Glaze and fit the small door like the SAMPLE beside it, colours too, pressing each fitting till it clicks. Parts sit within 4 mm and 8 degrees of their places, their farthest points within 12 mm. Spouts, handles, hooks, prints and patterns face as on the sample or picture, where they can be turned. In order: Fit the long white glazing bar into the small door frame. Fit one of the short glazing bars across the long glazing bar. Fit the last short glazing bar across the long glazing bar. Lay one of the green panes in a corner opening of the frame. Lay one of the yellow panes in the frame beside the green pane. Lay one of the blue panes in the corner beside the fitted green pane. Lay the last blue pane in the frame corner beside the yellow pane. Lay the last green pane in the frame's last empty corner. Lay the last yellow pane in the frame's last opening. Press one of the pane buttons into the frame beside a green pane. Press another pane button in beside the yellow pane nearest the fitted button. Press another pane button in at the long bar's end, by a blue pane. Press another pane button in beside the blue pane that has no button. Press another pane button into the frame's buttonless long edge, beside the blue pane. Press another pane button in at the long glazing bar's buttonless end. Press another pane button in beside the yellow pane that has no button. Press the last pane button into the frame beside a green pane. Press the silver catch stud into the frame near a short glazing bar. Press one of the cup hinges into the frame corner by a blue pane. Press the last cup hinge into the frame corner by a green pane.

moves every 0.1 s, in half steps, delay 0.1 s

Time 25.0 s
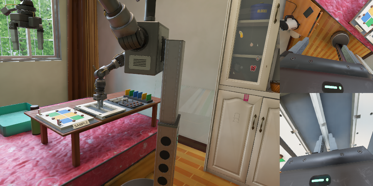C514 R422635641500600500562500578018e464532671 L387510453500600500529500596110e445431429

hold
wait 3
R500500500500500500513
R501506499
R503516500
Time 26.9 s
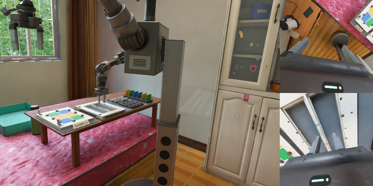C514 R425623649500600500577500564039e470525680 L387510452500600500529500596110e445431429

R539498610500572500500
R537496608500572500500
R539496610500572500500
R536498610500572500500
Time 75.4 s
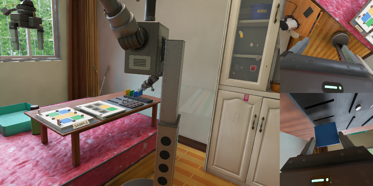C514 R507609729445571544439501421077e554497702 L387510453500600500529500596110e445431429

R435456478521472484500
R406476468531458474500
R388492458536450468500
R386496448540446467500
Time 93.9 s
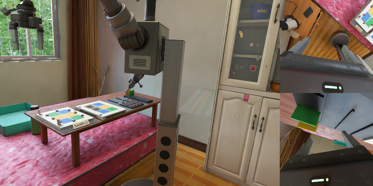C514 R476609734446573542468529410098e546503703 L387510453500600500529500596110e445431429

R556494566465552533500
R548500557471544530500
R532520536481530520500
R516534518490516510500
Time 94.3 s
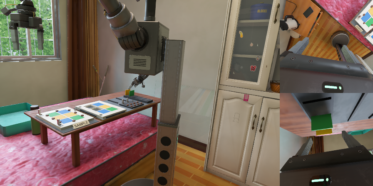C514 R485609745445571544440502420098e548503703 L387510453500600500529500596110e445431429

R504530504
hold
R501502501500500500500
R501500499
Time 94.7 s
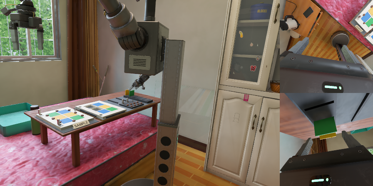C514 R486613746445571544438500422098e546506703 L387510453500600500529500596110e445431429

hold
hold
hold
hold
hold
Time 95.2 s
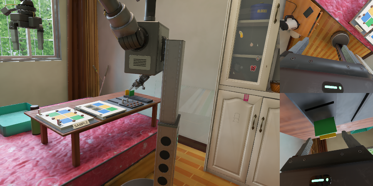C514 R486614746445571544438500422098e546506703 L387510453500600500529500596110e445431429

hold
R500518503
R499540504e473532499
R499552501
R497546503
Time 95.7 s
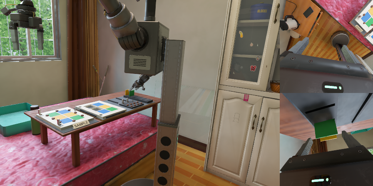C514 R486618746445571544438500422098e542511703 L387510452500600500529500596110e445431429

R501530501
R501510499
hold
R501498499500500500475
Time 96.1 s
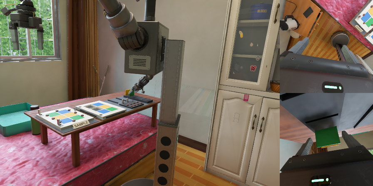C514 R486623746445571544438500422098e540515702 L387510453500600500529500596110e445431429

hold
hold
hold
hold
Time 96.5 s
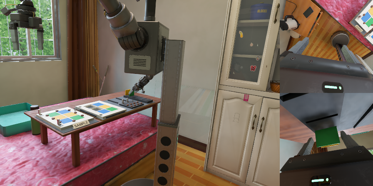C514 R486623747445571544438500422077e540515702 L387510453500600500529500596110e445431429

hold
hold
hold
R500478500
R499454499
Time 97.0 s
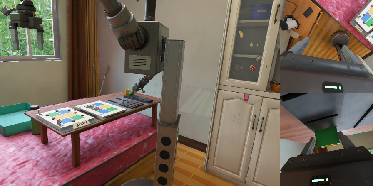C514 R486623746445571544438500422077e541514702 L387510453500600500529500596110e445431429

R493434493504496499500
R487434482510488493500
R468450461518474484500
R449474440528462477500
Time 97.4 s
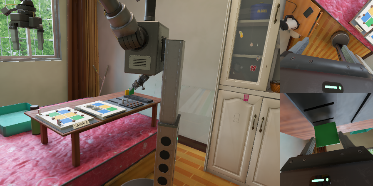C514 R484611744445571544442505419077e546504703 L387510453500600500529500596110e445431429

R434490422536452471500
R429498415540448467500
R428502414540446467500
R428504411540444467500
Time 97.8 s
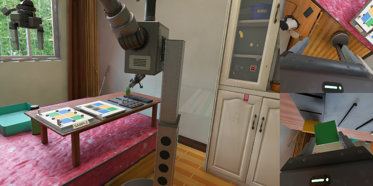C514 R471609729445571544474535410077e543506703 L387510453500600500529500596110e445431429

R429506409540444467500
R429506412542444465500e446532501
R426506412542444465500e436532500
R426506412542444465500
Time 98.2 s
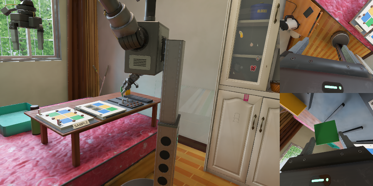C514 R459610714445572543513558419077e536511704 L387510453500600500529500596110e445431429

R429508412539444465500
R429508412539444465500
R429508412540444467500
R429508412540444467500e405532480
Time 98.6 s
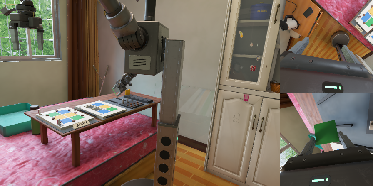C514 R443612694446573542558568456077e518520702 L387510453500600500529500596110e445431429

R428510411540444467500e396528475
R428510414540444467500
R429512412540444467500
R429512412540444467500
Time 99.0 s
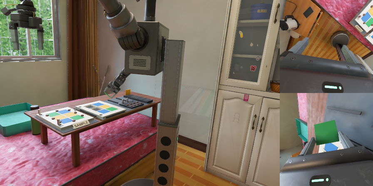C514 R429614677447574542582558503077e498525695 L387510453500600500529500596110e445431429

R431512413539446468500
R429514412538444467500e393528430
R429516412538444467500e393522421
R429518412538444467500e394516414
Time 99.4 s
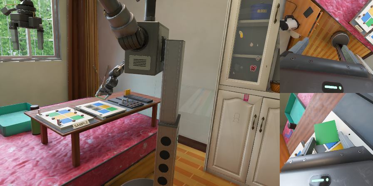C514 R415617660447574541582532547077e477531682 L387510453500600500529500596110e445431429

R438522420535450470500
R449524434529458475500
R468534458520472486500
R487540482510486493500
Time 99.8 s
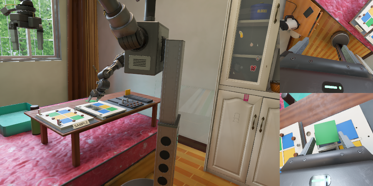C514 R402622645448575541565503576077e461533667 L387511452500600500529500596110e445431429

R497530497
R500512500
hold
hold
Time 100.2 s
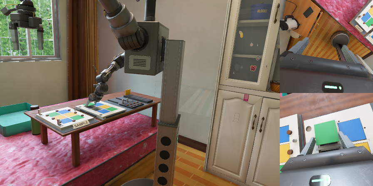C514 R402626644448575541562500578077e460534665 L387510453500600500529500596110e445431429

hold
hold
hold
hold
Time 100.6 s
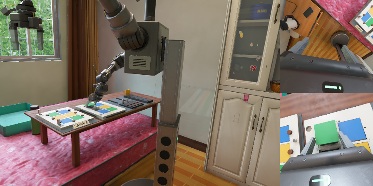C514 R401626643448575541562500578077e460534665 L387510452500600500529500596110e445431429

R507502496
R513502493
R511502491
hold
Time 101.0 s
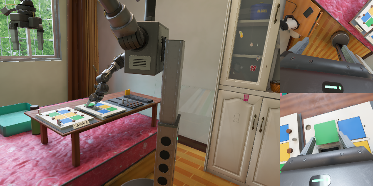C514 R403627642448575541562500578077e461535665 L387510452500600500529500596110e445431429

hold
hold
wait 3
R501506501500498500500
R501514501
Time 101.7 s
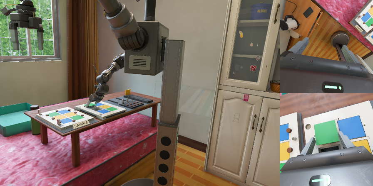C514 R403627642448575541562500578077e461535665 L387510453500600500529500596110e445431429

R500518500
R501516499
hold
R500502500
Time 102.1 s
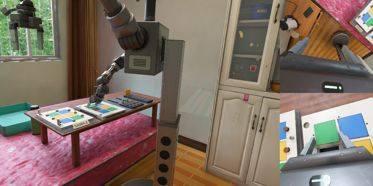C514 R403630642448575540562500579077e461536664 L387510453500600500529500596110e445431429

hold
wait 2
R500500500500500500510
R500500500500500500509
hold
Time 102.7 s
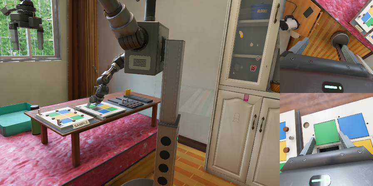C514 R403630642448575540562500579087e461536664 L387510453500600500529500596110e445431429

hold
R501496501500500500506
R501488501
R500486500
R500490500
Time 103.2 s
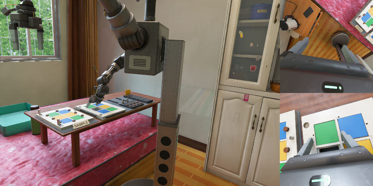C514 R403629642448575540562500579092e461535665 L387510453500600500529500596110e445431429

hold
hold
hold
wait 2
R501480501499502501500
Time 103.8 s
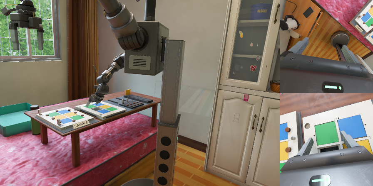C514 R403628642448575540562500579092e461535665 L387510453500600500529500596110e445431429

R506460508497504503506
R519456529489516512500
R533468555481532520500
R549476578469546529500
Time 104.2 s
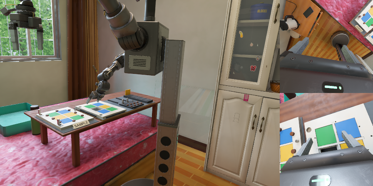C514 R407621647447574541570510571098e467534673 L387511452500600500529500596110e445431429

R555478592464552535500e583472583
R562480599461556537500e589462583
R562480599461556537500e590460573
R564482598460556539500e593462565
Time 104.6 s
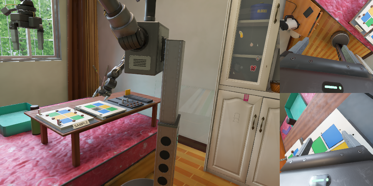C514 R418617666445572542583543535098e484527689 L387510453500600500529500596110e445431429

R562482599458556540500e596466556
R562484599458556540500e597472546
R561484598460554539500
R562486599460554539500
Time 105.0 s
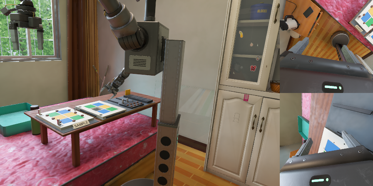C514 R431614686443569544573568488098e503521698 L387510453500600500529500596110e445431429

R560486599458554540500
R561486598458552540500
R561486598457552542500
R564488598457552542500e569470512
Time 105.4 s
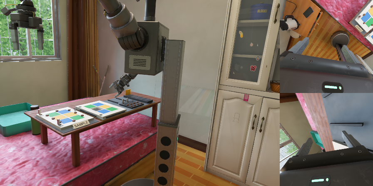C514 R443611705440566546540574445098e522517702 L387510453500600500529500596110e445431429

R562490599457552542500
R561490598457550542500
R562490599455550543500
R562490597455550543500
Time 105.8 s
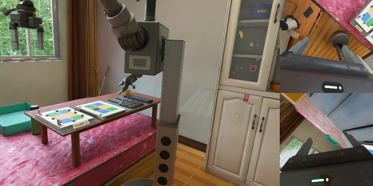C514 R455609725438562548495558418098e533512704 L387510453500600500529500596110e445431429

R562492597455548543500
R562496597454548542500
R560496597454546542500
R555502587458542537500
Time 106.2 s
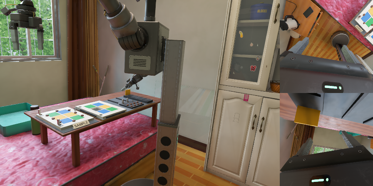C514 R468608744436559549455523414098e540510703 L387510453500600500529500596110e445431429

R545510571467536532500
R530526546478524520500
R515536522489512512500e477536495
R504530507e480524495
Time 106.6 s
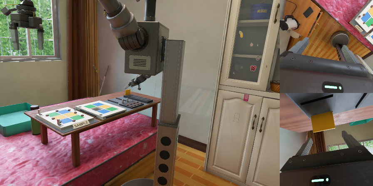C514 R475612755436558550438500421098e538515702 L387510453500600500529500596110e445431429

hold
hold
hold
hold
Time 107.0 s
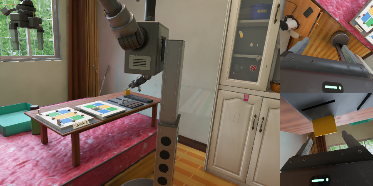C514 R474614755436557551438499422098e537517702 L387510453500600500529500596110e445431429

hold
hold
hold
hold
R500518500
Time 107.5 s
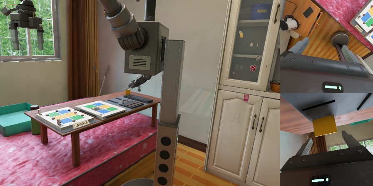C514 R474614755436558551438500422098e537516702 L387510453500600500529500596110e445431429

R500538503
R499550501
R499544501
R500528500
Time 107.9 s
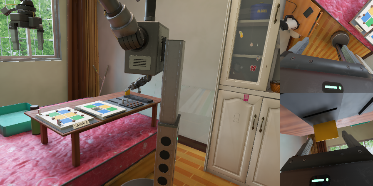C514 R474621755436557550438500421098e533525700 L387510453500600500529500596110e445431429

R500510500
hold
R500498497500500500475
R500500500
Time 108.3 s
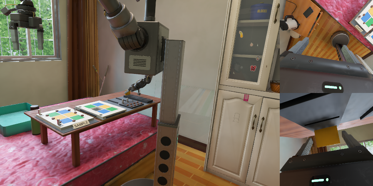C514 R474623755436557551438500422098e533526699 L387510453500600500529500596110e445431429

hold
hold
hold
hold
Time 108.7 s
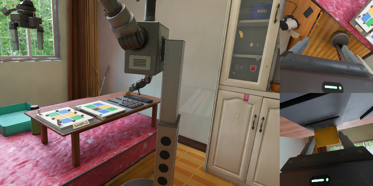C514 R474624755436557551438500422077e533526699 L387510453500600500529500596110e445431429

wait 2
R500478500
R499454499
R497434492504496496500
R491434478508490491500
